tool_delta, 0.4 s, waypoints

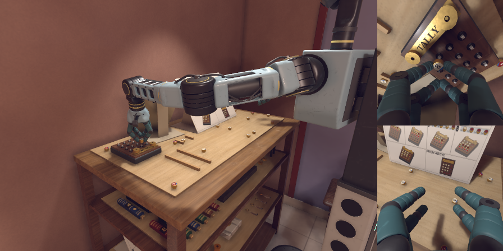R 391 268 1221, -76 61 24, 30 0 95, 48, tips 19 -32 131, 19 32 131, -19 32 131, -19 -31 131. L -196 339 847, -1 97 25, -100 0 -6, 13, tips 19 12 130, 19 -18 131, -19 -5 131, -19 5 131. Base. Camera 418, 0 33 95, 100 0 0

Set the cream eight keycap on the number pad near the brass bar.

R500500500500500500499t500500500i500500500m500500500r500499500 L504500515502500505487t500489495i500519492m500519489r500480489 B500500500
